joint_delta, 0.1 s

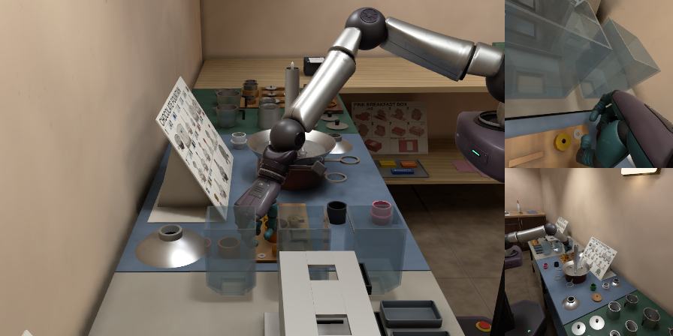R joints 20 74 51 81 -59 20 -8, 638 197 40, 0 0 -100, 64 77 0, 13, tips 18 27 107, 17 67 108, 7 43 74, -10 40 66, -21 39 59. Torso joints 689. Base. Camera 658 1208 642, 0 -92 -39, -100 1 -1

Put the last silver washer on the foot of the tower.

R499501497500498496502499t500499501i500500500m500500500r500500500l500500500 B500500500
